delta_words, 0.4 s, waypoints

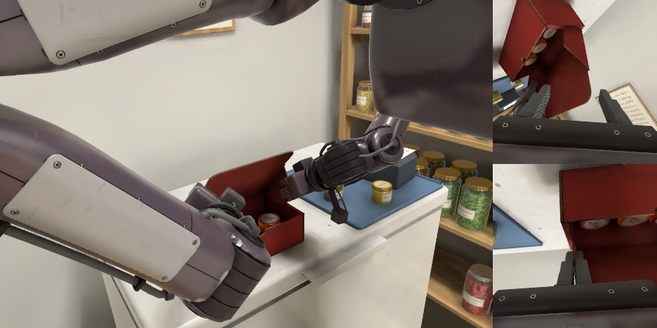R 71 397 746, -44 60 67, -83 0 -55, 3. L -66 311 553, -10 28 95, -76 -64 11, 76. Base. Camera 1363, -2 40 92, 100 6 0

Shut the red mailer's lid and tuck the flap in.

R down 1 away 1 tipaway 0 open 1 L right 7 up 20 near 14 tipaway 3 cw 18 tipleft 17 B500500500
